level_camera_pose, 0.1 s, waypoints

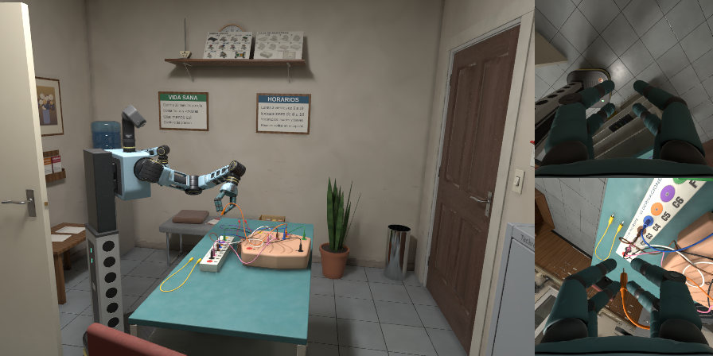R -201 468 1578, -26 82 -51, 86 43 27, 17, tips 18 -17 131, 19 17 131, -19 11 131, -19 -12 131. L -683 488 2240, -6 100 7, 76 0 65, 24, tips 19 20 131, 19 -20 131, -19 -20 131, -19 21 132. Base. Camera 693, 0 19 98, 100 -2 0
R450617644474582449586543527017t500500500i500500500m500500500r500500500 L329622810494600507576500565024t500500500i500500500m500500500r500500500 B500500500

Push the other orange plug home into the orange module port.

R450617644474582449586544527017m500487494r499514494 L329622809494600508576500565024 B528537475
